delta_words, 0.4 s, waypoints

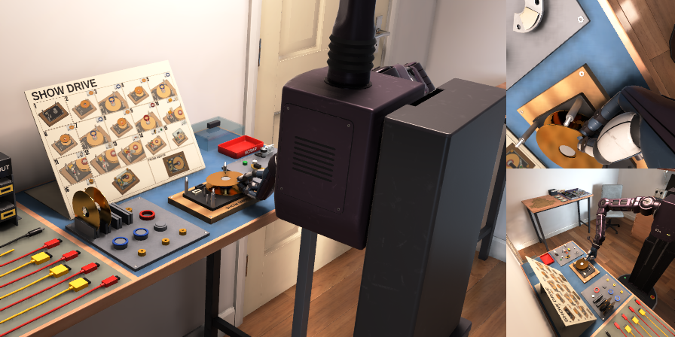R 11 698 1456, -86 16 48, 15 99 -6, 0, tips 12 34 104, 18 42 106, 5 42 105, -9 36 47, -18 35 43. Base. Camera 754, 2 41 91, 100 -6 0

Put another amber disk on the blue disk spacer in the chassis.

R down 7 tipaway 0t502526486i497485492m498488492r501499501l501499501 B500500500
